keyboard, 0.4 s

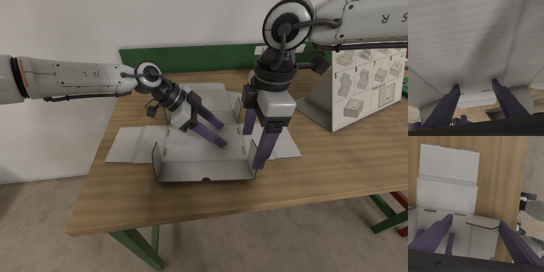R 121 316 283, 0 100 -1, 3 -1 -100, 101. L 50 365 378, 71 70 2, -3 0 100, 70. Base. Head 0 45. Camera 385, 0 71 71, 100 0 0

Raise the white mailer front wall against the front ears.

R> a2 r18 w33 x13
